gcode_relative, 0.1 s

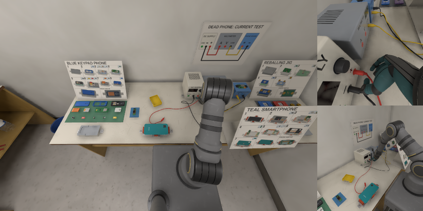R 556 -168 39, 69 29 -66, -16 -84 -53, 15, tips 14 20 91, 14 58 92, 5 36 65. Base. Camera 12 158 736, 57 0 -82, 0 -100 0

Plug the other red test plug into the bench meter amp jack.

G91 G1 X-14.6 Y14.6 Z4.3 A-1.3 B2.0 C-0.5 S15.1
